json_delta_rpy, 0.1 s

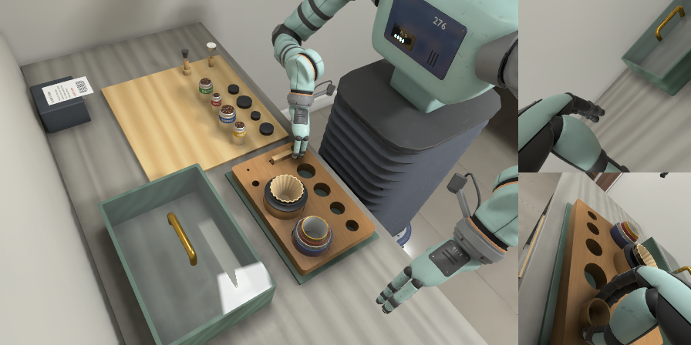R 349 -41 816, 3 0 -100, 57 82 2, 31, tips 12 16 104, 20 59 105, 5 60 105. L 479 382 1000, 0 0 -100, -100 0 0, 81, tips 13 10 103, 18 -89 104, 3 -89 105. Base. Camera 815 417 1529, -37 -49 -79, -85 53 8

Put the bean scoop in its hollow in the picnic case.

{"right": {"grip": 0.40, "thumb": {"thumb_x": 0.4, "thumb_y": -1.0, "thumb_z": 0.0}, "index": {"index_x": 0.0, "index_y": 1.8, "index_z": 0.1}, "middle": {"middle_x": 0.0, "middle_y": 1.8, "middle_z": 0.2}}}
